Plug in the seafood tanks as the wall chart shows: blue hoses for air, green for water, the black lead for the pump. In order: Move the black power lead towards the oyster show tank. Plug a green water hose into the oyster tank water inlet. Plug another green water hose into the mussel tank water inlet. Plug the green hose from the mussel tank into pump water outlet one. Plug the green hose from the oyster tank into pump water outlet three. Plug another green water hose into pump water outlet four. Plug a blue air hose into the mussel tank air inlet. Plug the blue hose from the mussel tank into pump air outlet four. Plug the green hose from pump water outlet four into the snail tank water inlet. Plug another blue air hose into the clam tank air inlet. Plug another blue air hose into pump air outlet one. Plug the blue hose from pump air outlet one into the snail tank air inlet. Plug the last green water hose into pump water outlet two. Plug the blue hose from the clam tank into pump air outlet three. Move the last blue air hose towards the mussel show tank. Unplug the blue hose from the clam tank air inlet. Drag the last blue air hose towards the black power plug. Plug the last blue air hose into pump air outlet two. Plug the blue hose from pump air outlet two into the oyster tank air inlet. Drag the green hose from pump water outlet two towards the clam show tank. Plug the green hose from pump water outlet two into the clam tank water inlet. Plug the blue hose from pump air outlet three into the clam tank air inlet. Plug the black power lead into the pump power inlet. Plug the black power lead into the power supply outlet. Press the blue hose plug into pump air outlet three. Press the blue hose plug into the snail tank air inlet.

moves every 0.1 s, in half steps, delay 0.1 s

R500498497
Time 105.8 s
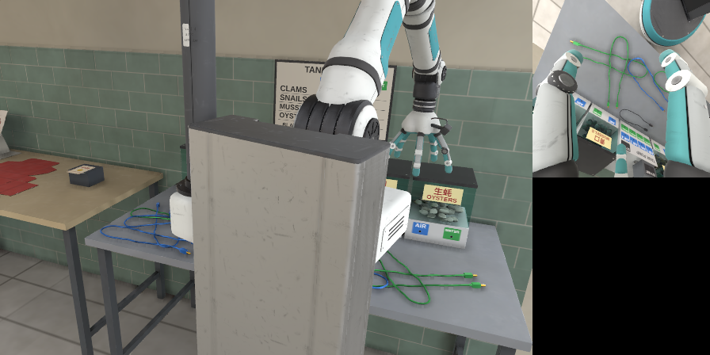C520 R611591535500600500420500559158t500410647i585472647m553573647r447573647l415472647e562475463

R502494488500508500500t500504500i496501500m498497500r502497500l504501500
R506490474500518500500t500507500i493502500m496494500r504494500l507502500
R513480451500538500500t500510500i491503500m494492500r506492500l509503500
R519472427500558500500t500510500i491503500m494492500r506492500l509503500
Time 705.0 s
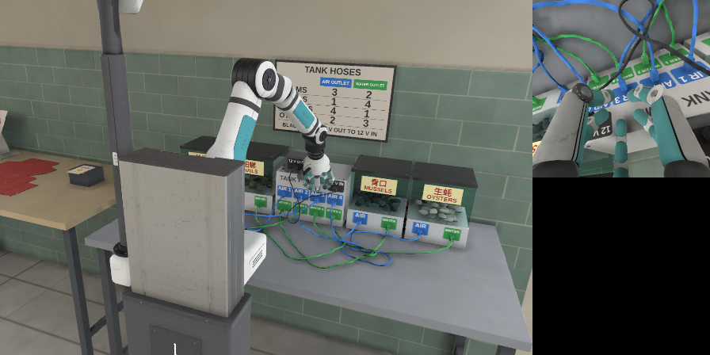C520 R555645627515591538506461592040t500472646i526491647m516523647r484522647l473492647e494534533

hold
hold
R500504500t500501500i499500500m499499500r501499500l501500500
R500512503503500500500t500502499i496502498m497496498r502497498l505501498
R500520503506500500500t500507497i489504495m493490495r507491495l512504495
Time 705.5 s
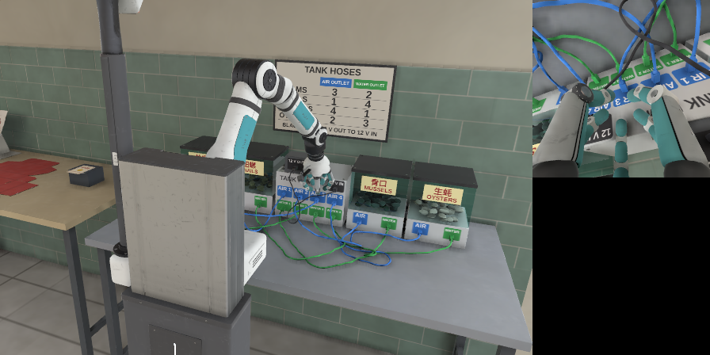C520 R555646627515591538506461592039t500472646i526491647m516523647r484522647l473492647e494535534

R502528501505500497500t500513495i482506491m489485491r510486492l518506491
R500534500t500512494i483505491m490486491r510486491l517506491
R498538499t500494503i509497504m506508504r495507504l491497504
R500532497502498501500m509512507
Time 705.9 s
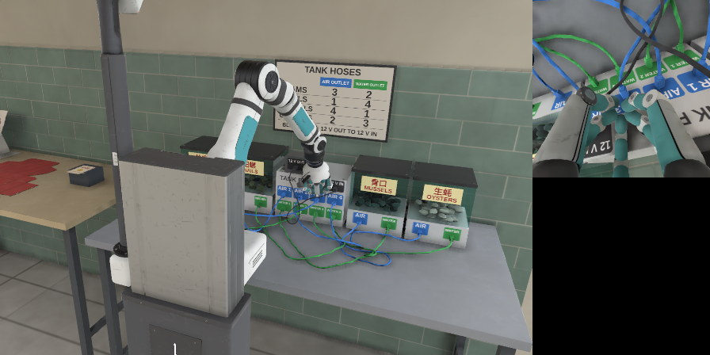C520 R555653628516590541505458591010t500484642i511496639m507509639r493510640l490496639e496536536

R500520497
R500510497
Rl496499501
Rr498503501l497499501
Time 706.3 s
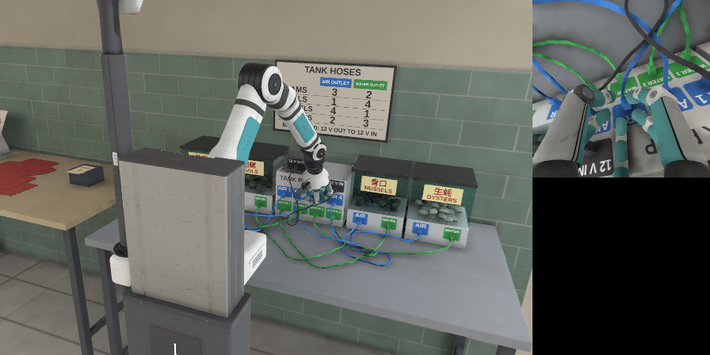C520 R555658628515590541505458590035t500474646i525492646m515521646r486519646l476493646e498538539

hold
Rt500498500i502499500m502502500r497505501l497498501
R501504498r496506501l497497500
R501512498r496506502l497497500
R501520498r496507502
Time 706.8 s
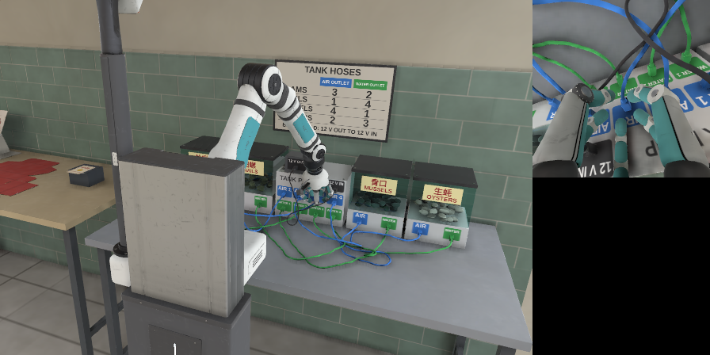C520 R555659628516590541505457590039t500472647i527491646m517523646r485520645l472492647e498538539

R502524501
R503520503r497508502
R502514501l501498500
Rr496509503
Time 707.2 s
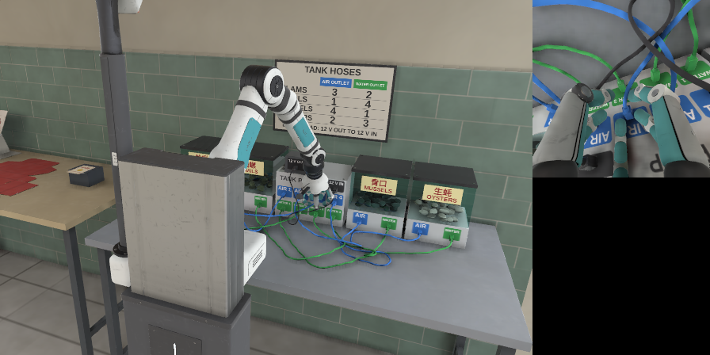C520 R555663628516590542505457590039t500471647i527491646m517523646r484521645l470490647e499539541

Rt500503500i498501500m498498500r500501502l503501500
R502502504t500507500i494502500m496495500r503497501l506503500
Rt500510500i491503500m494493500r506494500l509504500
Rt500511500i489504500m494491500r507493500l511504500
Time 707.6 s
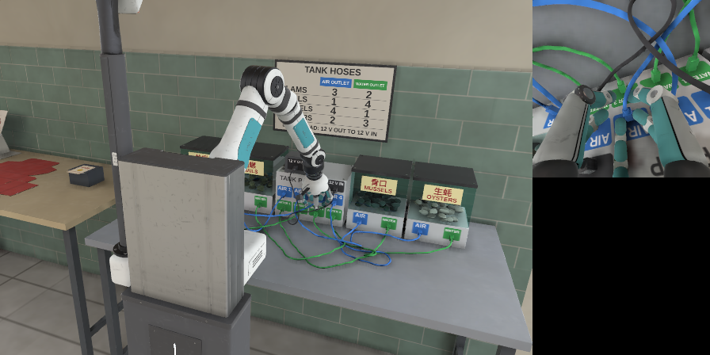C520 R555663629516590542505457590032t500476647i524492646m515520646r485518646l474492647e499540541

Rt500508500i489504500m500501500r507492500l512504500
Rt500505500i495502500r505496500l506502500
Rt500504500i494502499r506495499l506502499
R500498497500500500500t500504498i492502496m494492497r507494496l506502497
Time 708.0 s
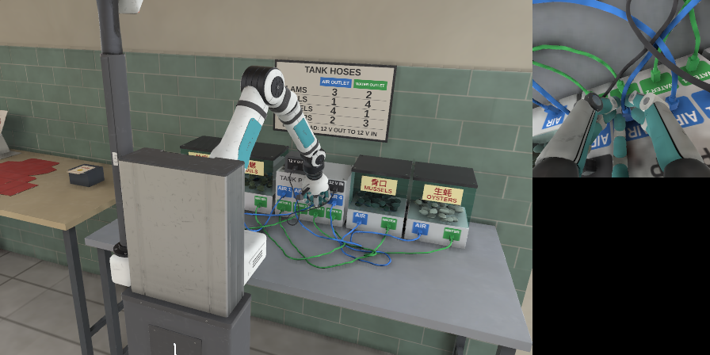C520 R555663629516590541505457590022t500486647i517495648m514519647r487513648l485495647e499540541

R500498497t500509494i483505490m488484492r513487490l514504491
Rt500514491i476507484m484478487r517481484l520506486
Rt500512493i479506487m486482488r516484486l515505489
Rt500512493i479506486m486483487r517484485l515504490
